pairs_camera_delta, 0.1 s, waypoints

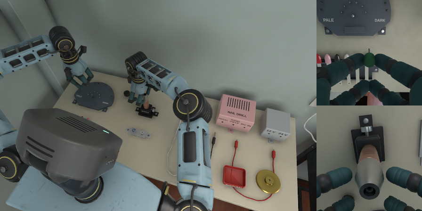R -74 -32 987, 2 56 83, -40 76 -51, 32, tips 19 -24 109, 19 24 109, -19 24 109, -19 -24 109. L -309 -92 898, 2 55 83, 95 24 -18, 8, tips 18 12 130, 19 -12 131, -19 -6 130, -19 6 130. Base. Camera 901, -2 -56 -83

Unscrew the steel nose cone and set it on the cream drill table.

R: position x=+5 y=-6 z=+4 rotation rx=+0.9 ry=+14.9 rz=+21.6 grip=-1 thumb thumb_x=+0 thumb_y=+0 thumb_z=+0 index index_x=+0 index_y=+0 index_z=+0 middle middle_x=+0 middle_y=+0 middle_z=+0 ring ring_x=+0 ring_y=+0 ring_z=+0 | L: position x=+0 y=+1 z=+0 rotation rx=-0.3 ry=+0.1 rz=+0.0 grip=-8 thumb thumb_x=+0 thumb_y=-8 thumb_z=-4 index index_x=-3 index_y=+13 index_z=-6 middle middle_x=+0 middle_y=+12 middle_z=-6 ring ring_x=+0 ring_y=-12 ring_z=-6 | base forward=+0 left=+0 turn_left=+0.0
